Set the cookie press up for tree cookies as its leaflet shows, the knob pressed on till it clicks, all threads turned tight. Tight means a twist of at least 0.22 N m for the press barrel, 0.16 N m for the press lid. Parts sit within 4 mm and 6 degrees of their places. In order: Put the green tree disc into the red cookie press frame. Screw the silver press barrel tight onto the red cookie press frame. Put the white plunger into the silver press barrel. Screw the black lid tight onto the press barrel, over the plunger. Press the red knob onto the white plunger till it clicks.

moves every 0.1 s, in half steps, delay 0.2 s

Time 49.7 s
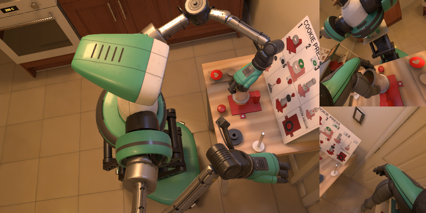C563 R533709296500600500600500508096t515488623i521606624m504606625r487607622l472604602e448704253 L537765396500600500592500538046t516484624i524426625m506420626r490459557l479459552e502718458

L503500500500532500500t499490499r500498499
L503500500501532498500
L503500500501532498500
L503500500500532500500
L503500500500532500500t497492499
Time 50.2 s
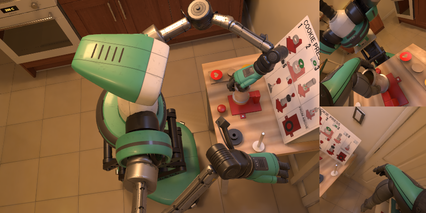C563 R533709296501600500600499508096t515488623i521606624m504606625r487607622l472604602e448704253 L538765396500600500600500506045t517483624i523425626m506420626r490457556l478458550e504718450

L501500498500532500500t496493499i500502499m501506499e501482476
L503500500500532500500l500500501e498470473
L501498498500532500500t496494499e498466470
Re502502501 L502498497500532500500t496492499m500506499e495466471
L502498497500532500500i500502500m500506499e492468474
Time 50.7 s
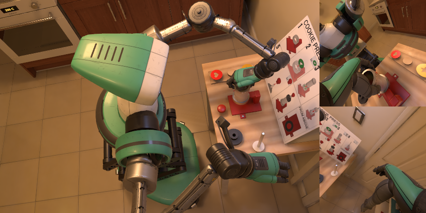C563 R533709297500600500600500508096t515488623i521606624m504606625r487607622l472604602e448704253 L539765396500600499597500476044t518483624i523426625m506420626r490457556l478458551e505714444

L501498496500524500500t494493499
L498498496501512498500t493495499
L496500495t493498499i500499500m500505499r500500501
Lt494499499m500504499l501501501
L498498499500500500500t495500499i500498500m500503499r500501503l501501502
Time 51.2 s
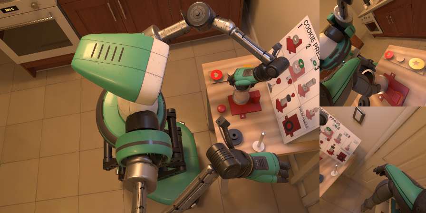C563 R533709297500600500600500508096t515488623i521606624m504606625r487607622l472604602e448704253 L539766396500600500592500460042t519481624i523428625m506421626r490457556l478458551e504710440

Lr500501503l501501503
Lm500502500r500501503
Lt497498500r500501502l500501502
hold
hold
hold
